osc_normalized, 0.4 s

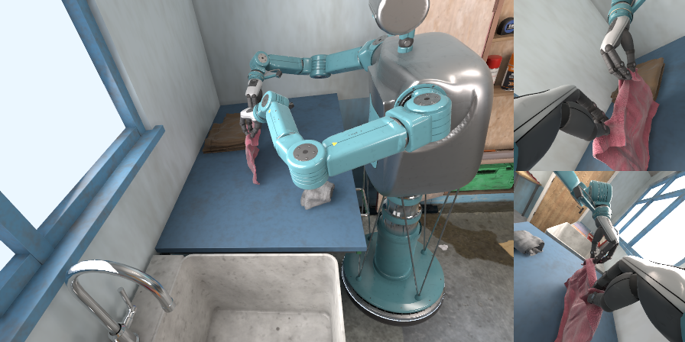R 556 -162 1069, 7 30 -95, 23 92 30, 1, tips 18 38 124, 21 54 126, 9 54 126. L 557 -23 1069, 24 -18 -95, -77 56 -30, 1, tips 14 -36 125, 21 -51 126, 6 -53 127. Base. Camera 316 922 1634, 20 -77 -61, -98 -12 -17

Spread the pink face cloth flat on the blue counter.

[-0.219, -0.006, -0.106, -0.038, 0.012, -0.003, 1.00, 0.000, 0.000, 0.000, 0.000, 0.000, 0.000, 0.000, 0.000, 0.000, -0.218, -0.006, -0.106, 0.025, 0.028, -0.001, 1.00, 0.000, 0.000, 0.000, 0.000, 0.000, 0.000, 0.000, 0.000, 0.000, 0.000, 0.000, 0.000]
